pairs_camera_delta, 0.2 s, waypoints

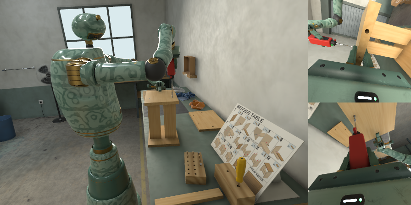R 103 -214 1016, 19 66 72, -96 -3 29, 42. L 42 -71 1223, 0 32 -95, 7 94 32, 18. Base. Camera 1443, -7 -94 -32

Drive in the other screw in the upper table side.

R: position x=+1 y=+5 z=+2 rotation rx=+0.1 ry=+0.0 rz=+0.0 grip=-41 | L: position x=+0 y=+1 z=+1 rotation rx=-0.4 ry=+0.1 rz=+0.8 grip=-18 | base forward=+0 left=+0 turn_left=+0.0
